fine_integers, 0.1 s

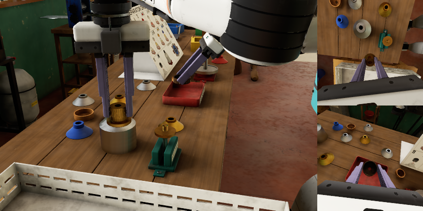R 466 -340 74, 64 5 -77, 8 -100 0, 53. L 568 124 159, 0 0 -100, -99 -14 0, 32. Base. Camera 422 683 416, 11 -91 -40, -99 -11 -1
46579,-33972,7356,-29263,-1203,-10649,5313,56830,12445,15908,-23698,20594,18,3209,0,0,0

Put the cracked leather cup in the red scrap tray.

46501,-34051,7311,-29264,-1147,-10730,4980,56809,12435,16006,-23693,20593,16,0,-15,1,-2
